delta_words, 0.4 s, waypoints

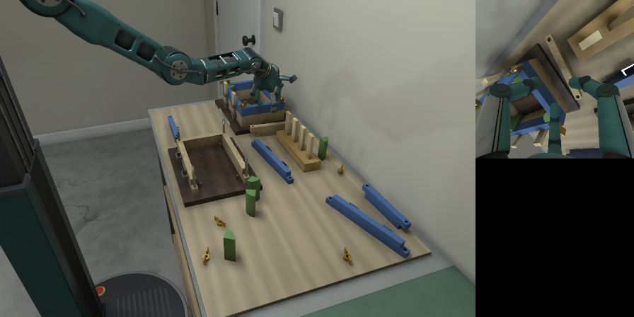R 111 568 1197, 14 95 28, -72 29 -63, 53, tips 0 -35 152, 31 18 152, -30 17 152. Base. Camera 709, -1 56 83, 100 2 0

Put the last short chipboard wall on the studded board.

R right 1 down 64 open 1t500500500i500500500m500500500
